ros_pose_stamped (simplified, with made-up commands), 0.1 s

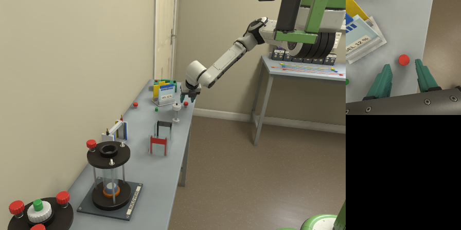R 767 -317 57, 22 -45 -87, -90 -44 0, 47. Base. Camera 546 929 619, 20 -86 -46, -97 -25 5
pose: {position: {x: 0.7667, y: -0.3166, z: 0.0575}, orientation: {x: 0.819, y: -0.513, z: 0.218, w: 0.135}}
gripper: {position: 0.0473}
base: {forward: 0.0000, left: 0.0000, turn_left: 0.000}

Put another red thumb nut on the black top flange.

pose: {position: {x: 0.7668, y: -0.3154, z: 0.0568}, orientation: {x: 0.819, y: -0.512, z: 0.220, w: 0.134}}
gripper: {position: 0.0478}
base: {forward: -0.0002, left: 0.0002, turn_left: 0.000}
